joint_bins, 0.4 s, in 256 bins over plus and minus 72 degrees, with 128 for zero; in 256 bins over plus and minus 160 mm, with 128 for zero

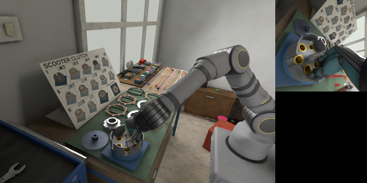R joints -11 38 45 89 -68 83 100, 465 228 880, -8 -21 -97, 86 -51 4, 17, tips 13 19 104, 13 60 105, 5 38 58. Torso joints 455. Base. Camera 303 620 1279, 35 -82 -45, -90 -42 7

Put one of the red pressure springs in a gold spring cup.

133 121 133 127 131 132 121 49 128 129 128 128 127 128 128 127 130 128 128 128 128
